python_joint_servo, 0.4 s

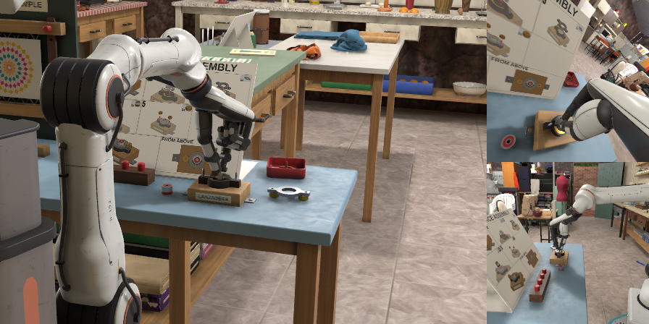R joints -19 -10 105 -43 64 25, 568 105 877, 2 -2 -100, 97 -26 2, 0, tips 21 55 177, 23 76 178, 9 64 89, -14 60 80, -31 59 72. Torso joints 187. Base. Camera -699 -724 1334, 82 50 -29, 53 -85 3
arm.servo_j([-0.324, -0.175, 1.836, -0.750, 1.117, 0.437])
arm.gripper.move(0.000)
arm.move_thumb(0.021, 0.055, 0.177)
arm.move_index(0.023, 0.076, 0.178)
arm.move_middle(0.009, 0.064, 0.089)
arm.move_ring(-0.014, 0.060, 0.080)
arm.move_little(-0.031, 0.059, 0.072)
torso.move(0.187)
base.move(0.000, 0.000, 0.000)

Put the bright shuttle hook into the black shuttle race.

arm.servo_j([-0.327, -0.224, 1.911, -0.757, 1.031, 0.514])
arm.move_thumb(0.025, 0.071, 0.172)
arm.move_index(0.026, 0.060, 0.173)
arm.move_middle(0.009, 0.063, 0.089)
arm.move_ring(-0.014, 0.061, 0.079)
arm.move_little(-0.030, 0.059, 0.073)
